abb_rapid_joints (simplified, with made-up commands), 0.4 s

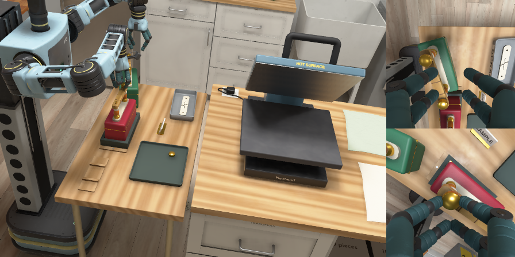R joints 105 17 -87 110 -75 92 -36, 345 14 208, 0 0 -100, 63 -78 0, 18, tips 19 -16 130, 19 18 131, -19 6 127, -19 -6 126. L joints 114 72 -88 124 -69 106 55, 361 268 261, 0 0 -100, 100 -1 0, 35, tips 18 26 131, 19 -25 131, -19 -25 131, -19 25 131. Torso joints 653. Base. Camera 736 -1334 1090, -4 79 -61, 99 12 9
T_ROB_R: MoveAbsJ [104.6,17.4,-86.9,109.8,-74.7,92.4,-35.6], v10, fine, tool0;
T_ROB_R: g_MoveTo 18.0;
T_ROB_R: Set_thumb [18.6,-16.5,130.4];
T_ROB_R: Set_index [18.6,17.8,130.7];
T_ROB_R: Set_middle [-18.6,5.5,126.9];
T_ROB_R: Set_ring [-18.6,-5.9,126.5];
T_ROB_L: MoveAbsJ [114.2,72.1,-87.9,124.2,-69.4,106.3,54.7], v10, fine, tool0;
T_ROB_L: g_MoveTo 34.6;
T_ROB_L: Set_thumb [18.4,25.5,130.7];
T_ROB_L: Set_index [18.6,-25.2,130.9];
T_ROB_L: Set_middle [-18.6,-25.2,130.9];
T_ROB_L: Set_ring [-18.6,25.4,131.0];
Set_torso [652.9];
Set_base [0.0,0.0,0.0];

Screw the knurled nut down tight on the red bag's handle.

T_ROB_R: MoveAbsJ [110.0,13.8,-91.6,107.2,-70.6,87.7,22.0], v60, fine, tool0;
T_ROB_R: g_MoveTo 3.3;
T_ROB_R: Set_thumb [18.8,-2.4,125.1];
T_ROB_R: Set_index [18.6,-4.7,121.2];
T_ROB_R: Set_middle [-18.6,-3.8,122.4];
T_ROB_R: Set_ring [-18.6,3.7,121.6];
T_ROB_L: MoveAbsJ [114.3,72.0,-87.8,124.2,-69.3,106.4,54.8], v10, fine, tool0;
T_ROB_L: Set_thumb [18.4,24.9,130.6];
T_ROB_L: Set_index [18.6,-25.3,130.9];
T_ROB_L: Set_middle [-18.6,-25.3,130.9];
T_ROB_L: Set_ring [-18.6,25.0,130.9];
Set_base [-0.1,0.0,0.0];
